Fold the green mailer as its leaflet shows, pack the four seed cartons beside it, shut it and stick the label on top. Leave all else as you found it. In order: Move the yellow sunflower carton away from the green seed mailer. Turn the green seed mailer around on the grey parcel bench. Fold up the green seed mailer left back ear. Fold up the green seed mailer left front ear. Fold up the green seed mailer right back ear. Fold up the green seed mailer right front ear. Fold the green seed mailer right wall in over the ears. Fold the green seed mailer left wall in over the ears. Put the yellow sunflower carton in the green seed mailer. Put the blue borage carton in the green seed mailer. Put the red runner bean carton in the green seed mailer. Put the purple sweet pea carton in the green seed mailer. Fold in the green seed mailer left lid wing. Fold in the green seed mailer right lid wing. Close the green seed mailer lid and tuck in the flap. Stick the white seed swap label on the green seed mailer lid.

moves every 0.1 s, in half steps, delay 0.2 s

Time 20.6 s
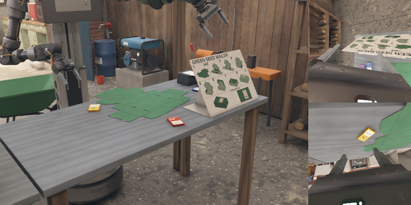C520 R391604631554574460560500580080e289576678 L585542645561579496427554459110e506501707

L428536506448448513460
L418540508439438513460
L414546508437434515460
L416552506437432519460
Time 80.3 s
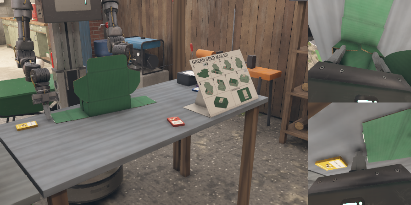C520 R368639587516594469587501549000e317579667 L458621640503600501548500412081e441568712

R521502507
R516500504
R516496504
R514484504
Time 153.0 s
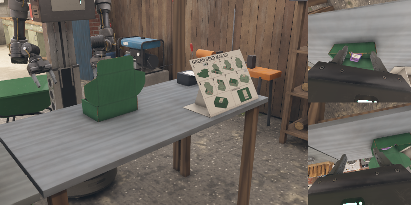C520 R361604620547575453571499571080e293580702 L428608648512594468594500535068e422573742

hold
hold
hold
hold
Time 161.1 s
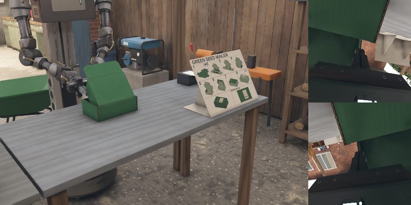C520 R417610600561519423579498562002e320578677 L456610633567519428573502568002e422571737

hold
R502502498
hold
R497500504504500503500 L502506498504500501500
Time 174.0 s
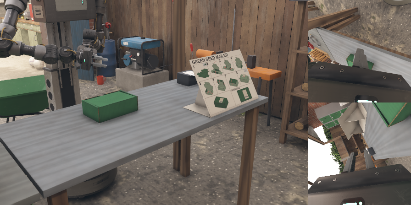C520 R437583651596525511474596510027e311552626 L395599688490584447580539546000e394581790

L502500502 B500500575
B500500574
B500500569
B500500564
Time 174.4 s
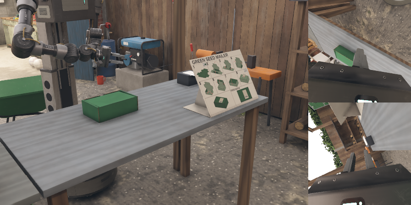C520 R458583673591525532473596504027e340552621 L409599700502584446567539563000e384580798

B500500556
R500500498 B500500545
B500500534
R498500498 B500500521
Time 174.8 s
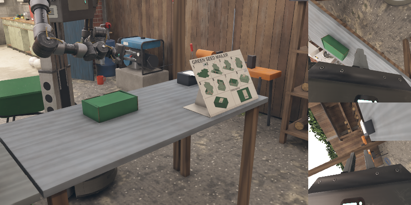C520 R473583698583525551472596498027e371552622 L418599713513584447552539576000e373580805

L498500498 B501500509
R497500495 B505500504
B514500507
B525500514
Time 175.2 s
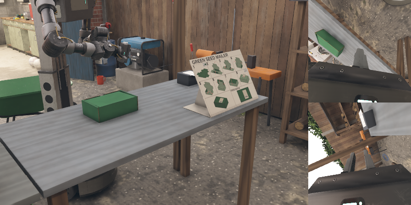C520 R476583704580525555473596497027e377552622 L421599717516584448548539578000e372581806

B535501520
R512504502 B544501525
B552501529
B558502532
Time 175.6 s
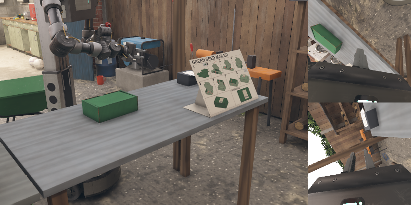C520 R489583707577524559473596496027e398552621 L434599718519584449544539581000e383581804

B562502536
R502502502 B566502537
B566502537
L502500502 B567502538
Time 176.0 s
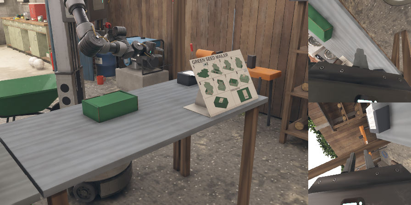C520 R515582715571524566473596493027e428552621 L459599720523584451537539584000e398581802

B566502538
B561502535
B557502533
B550502528
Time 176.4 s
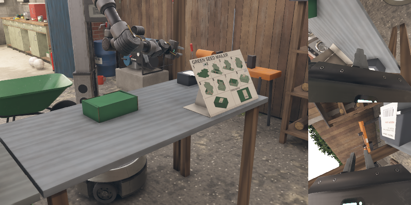C520 R547583728563525573474596490027e471552625 L491599727528584454527539588000e421581801

B541501523
B533501517
R492496497 L494498497 B523501513
B513501507
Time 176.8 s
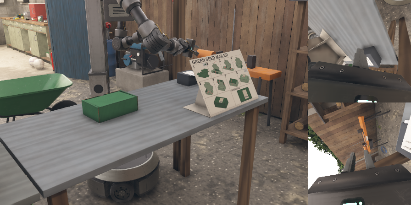C520 R571583741556525579475596488027e504552631 L515599735532584457519539590000e438580802

L496498499
hold
hold
hold
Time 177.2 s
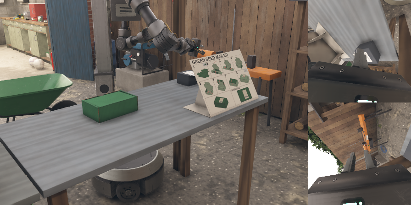C520 R577583745554525580475596487027e513552633 L522599737533584458517539591000e443581803

hold
R493520481500494498500 B500500500
R480540459501486494500
R465562432503476490500
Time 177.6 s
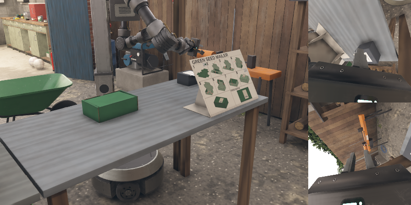C520 R577583745554524580476596487027e512552632 L521599737534584458517539591000e443581803

R457576419504470486500
R453590406504468484500
R453592406504466484500
R452594414506464485500
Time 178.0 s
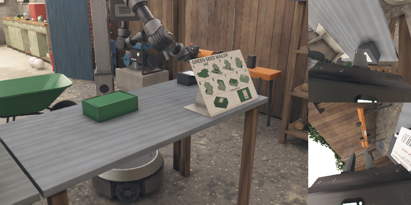C520 R571594734544520587483598486027e508550627 L521599737534584458517539591000e443581803

R454592425507464483500
R461582448507464481500
R472564470507468481500
R485536490504480488500
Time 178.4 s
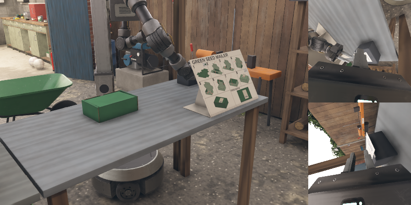C520 R562612716525513596497599487027e506551626 L521599737534584458517539591000e443581803

R494514499
hold
hold
hold
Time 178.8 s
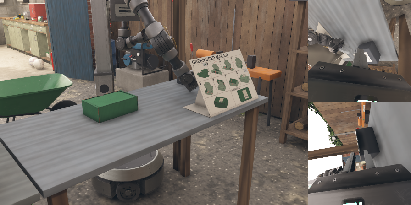C520 R558621712511509599508599490027e510555634 L521599737534584458517539591000e443581803

R510500512
R523500526
R529498535
R529498535
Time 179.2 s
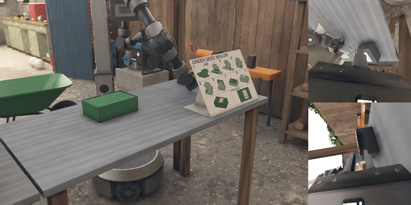C520 R558621712511509599508599490027e510555634 L521599737534584458517539591000e443581803

R532498533
R530500533
R528500530
R524500528
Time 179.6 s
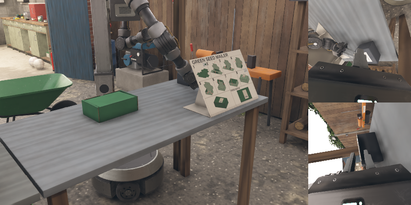C520 R565621720511509599507599490027e515557642 L521599737534584458517539591000e443581803

R516500516
hold
hold
R500498500500500500474
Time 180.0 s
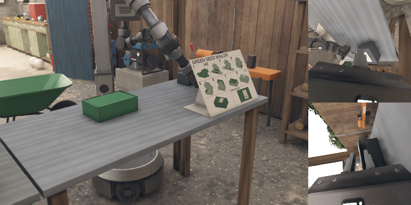C520 R569621724511509599507599490027e518557646 L521599737534584458517539591000e443581803

R500500500
hold
hold
hold
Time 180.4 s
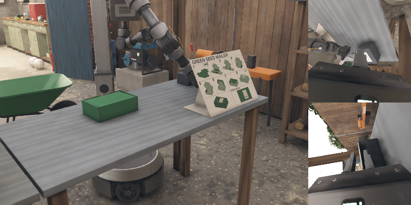C520 R569621724511509599507599490017e518557646 L521599737534584458517539591000e443581803

R500504500500500500500
hold
hold
hold
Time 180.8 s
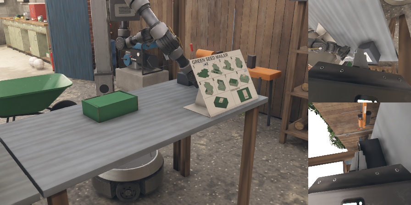C520 R569620724511508599507599491000e518557646 L521599737534584458517539591000e443581803

R498490502
R497476504 L500500500
R495464503
R495458503
R498450500
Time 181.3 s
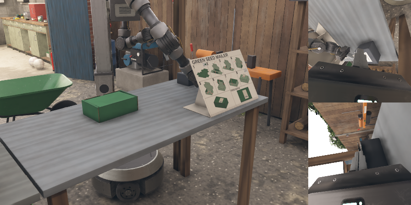C520 R569618724511508599507599491000e517556644 L521599737534584458517539591000e443581803

R500444498500504500500
R508444485500520500500
R516448470500538500500
R525460455500558498500e426500439
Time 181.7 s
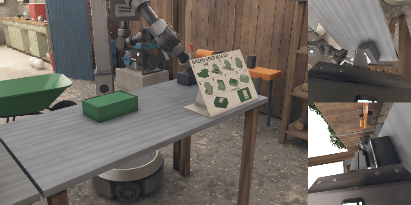C520 R569607725513509599507599490000e515550633 L521599737534584458517539591000e443581803

R530472446500568498500e418512454
R535482440500574500500e417522474
R539486437500576500500e422532493
R539490437500578500500e432540510
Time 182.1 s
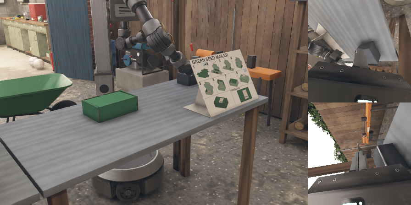C520 R573601717544509589504599488000e504550624 L521599737534584458517539591000e443581803

R537492439500576500500
R535492442498570500500
R527492451498560500500
R517496468500540500500
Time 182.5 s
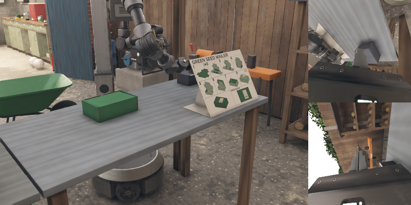C520 R581598705582510556497599487000e491557624 L521599737534584458517539591000e443581803

hold
hold
hold
hold
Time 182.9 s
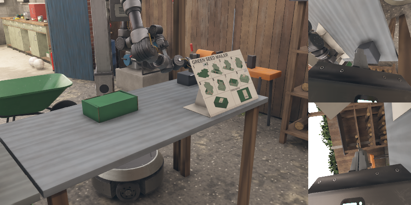C520 R584597698595510531493599488000e486563631 L521599737534584458517539591000e443581803

B500500496
B500500490
B500500483
B500500476
